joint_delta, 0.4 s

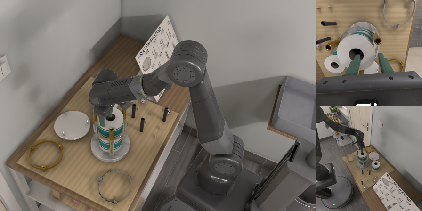R joints -18 37 87 0 56 8, 550 86 1003, 1 0 -100, -17 99 0, 45. Torso joints 515. Base. Camera 39 702 2066, 27 -58 -76, -83 -54 11

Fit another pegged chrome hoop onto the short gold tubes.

R433460520502523642486 B500500500
